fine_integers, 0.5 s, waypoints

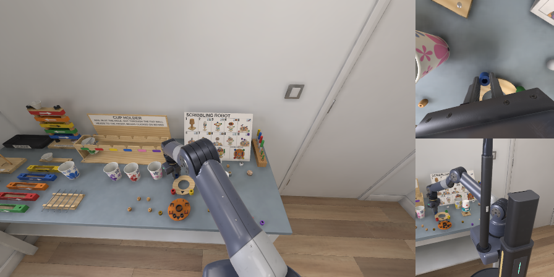R 565 361 789, 0 -1 -100, 66 -75 1, 23. Base. Camera 27 159 1528, 76 3 -65, 5 -100 0
56522,36062,78874,29323,11041,10,2258,0,0,0

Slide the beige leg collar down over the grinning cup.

56211,32205,88223,29316,11040,-22,31,-1,-5,2
